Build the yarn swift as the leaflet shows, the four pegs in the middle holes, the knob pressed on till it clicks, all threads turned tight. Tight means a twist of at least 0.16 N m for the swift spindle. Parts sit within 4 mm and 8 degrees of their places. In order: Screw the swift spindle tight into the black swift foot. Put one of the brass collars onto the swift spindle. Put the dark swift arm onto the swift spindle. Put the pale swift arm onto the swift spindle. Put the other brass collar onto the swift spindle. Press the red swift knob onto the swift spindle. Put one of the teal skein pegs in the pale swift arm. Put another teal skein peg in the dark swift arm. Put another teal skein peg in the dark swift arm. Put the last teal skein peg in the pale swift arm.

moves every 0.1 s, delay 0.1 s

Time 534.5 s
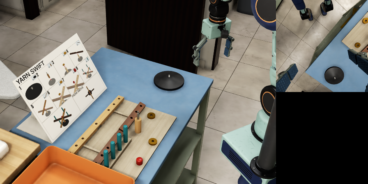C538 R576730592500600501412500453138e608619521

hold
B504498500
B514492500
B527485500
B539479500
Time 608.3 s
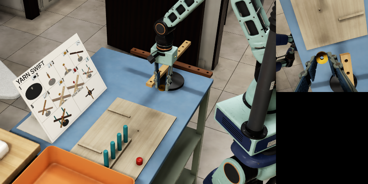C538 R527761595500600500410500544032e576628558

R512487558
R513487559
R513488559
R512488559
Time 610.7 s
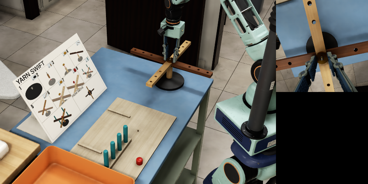C538 R539764649500600500411500545034e573642587

hold
hold
hold
R500494500
R500484500
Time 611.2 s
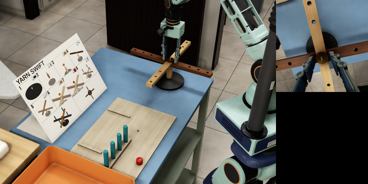C538 R539764649500600500411500545046e573642587

R497477490
R493475472
R488483456
R485496447
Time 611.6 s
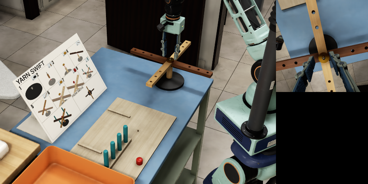C538 R537754641499600500411499545045e576634577

R484506443
R484509441
R485509441
R485508443
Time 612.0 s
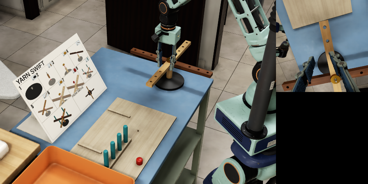C538 R531756619499600501411499545045e576630568

R484509442
R484509442
R484509442
R484509441
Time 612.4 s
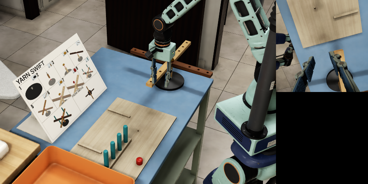C538 R524760594500600501411499545046e575628557

R485509443
R485509442
R484509442
R484508442e489506472
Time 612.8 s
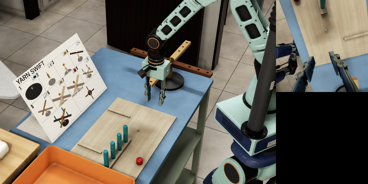C538 R517764567500600500411499545046e572628547

R484509441e489508471
R484509441500500500500
R484509442
R484510443
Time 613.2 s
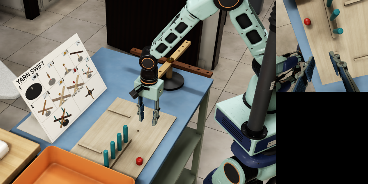C538 R509768538500600501411500545046e566633531

R486516447
R488525455
R491529469
R496525485
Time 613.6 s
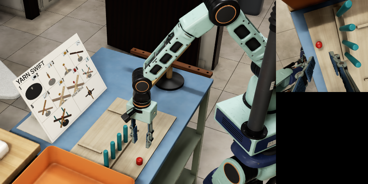C538 R504775518500600501411500545045e561639522

R499517496
hold
hold
hold
